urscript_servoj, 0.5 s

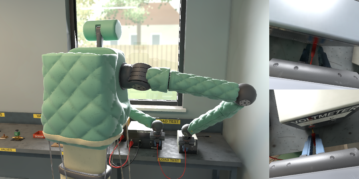R joints 58 80 -108 121 -157 36 -117, 524 -457 56, 44 11 -89, 24 -97 0, 10. L joints 63 1 -110 99 -145 89 -59, 543 -238 56, 44 9 -89, 20 -98 0, 24. Torso joints 896. Base. Camera -1013 -616 762, 93 34 -16, 35 -94 0
servoj([1.0119, 1.3920, -1.8826, 2.1046, -2.7341, 0.6218, -2.0448]) # right
rq_move(232) # right
servoj([1.1021, 0.0183, -1.9282, 1.7192, -2.5280, 1.5502, -1.0250]) # left
rq_move(199) # left
set_torso([0.896])
set_base([0.000, 0.000, 0.0000])

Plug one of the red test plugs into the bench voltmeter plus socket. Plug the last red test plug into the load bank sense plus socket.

servoj([1.0123, 1.3912, -1.8829, 2.1031, -2.7321, 0.6213, -2.0461]) # right
rq_move(255) # right
servoj([1.1141, 0.0109, -1.9200, 1.7493, -2.5124, 1.5776, -1.0191]) # left
rq_move(200) # left
set_base([0.000, 0.000, 0.0004])
